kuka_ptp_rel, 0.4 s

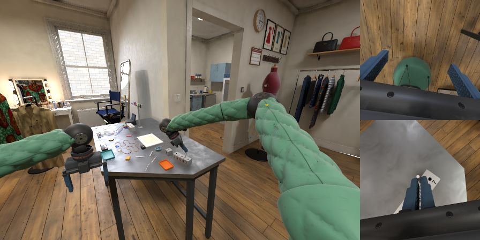R joints 116 46 -129 93 -89 101 -28, 800 -459 99, -22 -53 -82, -92 38 0, 5. L joints 89 35 -82 109 92 -98 75, 713 54 132, 0 0 -100, 0 -100 0, 110. Torso joints 548. Camera 145 -48 534, 83 -47 -29, -49 -87 0

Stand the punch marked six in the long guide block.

R: PTP_REL {A1 -1.04, A2 -4.59, A3 -2.52, A4 -1.85, A5 -1.63, A6 5.01, A7 1.20}
R: GRIP(0.2)
